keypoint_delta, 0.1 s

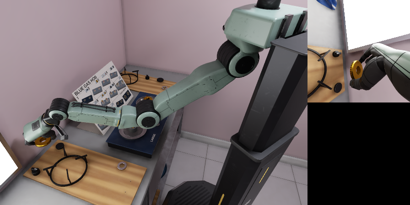R -505 700 626, -19 88 43, -91 0 -41, 43, tips 20 14 149, 20 97 150, 8 54 76, -14 51 67. Base. Camera 865, 1 61 80, 100 -1 0

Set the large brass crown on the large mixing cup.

R536501516480501493509500501t502532494i503468494m500499501r500500500
